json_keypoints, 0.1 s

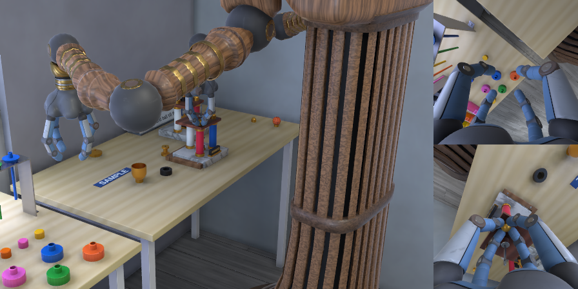R 525 -76 171, 0 0 -100, 99 -12 0, 17, tips 0 -18 178, 19 -3 178, 4 18 178, -18 3 177. L 446 560 268, 0 0 -100, 0 -100 0, 69, tips 0 45 179, 44 0 179, 0 -44 179, -44 0 179. Base. Camera -778 1442 874, 58 -72 -37, -77 -63 2
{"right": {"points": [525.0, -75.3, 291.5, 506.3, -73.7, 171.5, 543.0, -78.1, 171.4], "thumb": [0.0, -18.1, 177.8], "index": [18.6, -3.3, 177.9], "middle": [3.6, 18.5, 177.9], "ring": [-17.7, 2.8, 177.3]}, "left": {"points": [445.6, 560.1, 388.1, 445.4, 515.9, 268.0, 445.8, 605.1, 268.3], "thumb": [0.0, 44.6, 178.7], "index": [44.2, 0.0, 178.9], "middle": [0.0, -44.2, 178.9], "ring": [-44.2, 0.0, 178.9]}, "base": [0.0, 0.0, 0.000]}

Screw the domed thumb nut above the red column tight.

{"right": {"points": [524.6, -75.5, 292.9, 514.2, -72.5, 172.8, 535.5, -78.5, 172.9], "thumb": [0.0, -3.2, 169.0], "index": [-5.4, 2.7, 162.9], "middle": [-2.4, -5.0, 162.9], "ring": [3.8, -2.6, 164.3]}, "left": {"points": [445.5, 560.0, 387.8, 445.5, 515.7, 267.6, 445.8, 605.4, 268.0], "thumb": [0.0, 45.1, 179.1], "index": [45.2, 0.0, 179.2], "middle": [0.0, -45.3, 179.2], "ring": [-44.3, 0.0, 179.2]}}
